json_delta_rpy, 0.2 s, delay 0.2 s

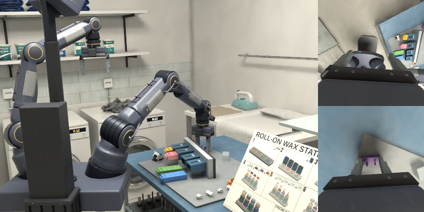R 487 -565 28, 0 0 -100, -56 -83 0, 47. L 374 -56 457, 0 0 -100, 0 -100 0, 110. Base. Camera -1294 -471 622, 98 7 -20, 6 -100 -4

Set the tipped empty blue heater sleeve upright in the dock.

{"right": {"position": {"x": -1.0, "y": -3.1, "z": 9.3}, "rotation": {"roll": 0.0, "pitch": 0.1, "yaw": -1.7}, "grip": 0.38}}
